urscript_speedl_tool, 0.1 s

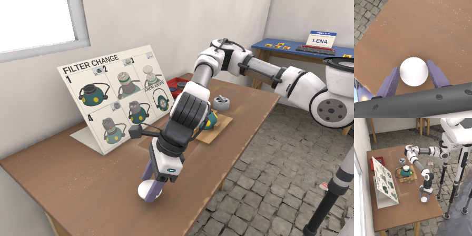R -61 414 366, -41 91 -11, -24 1 97, 58. Base. Camera 1280, 1 51 86, 100 -2 0

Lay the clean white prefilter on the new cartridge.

speedl(in_tool([0.018, 0.003, -0.047, 0.00, 0.00, 0.00]), a=5)
rq_move(142)
set_base([0.000, 0.000, 0.00])
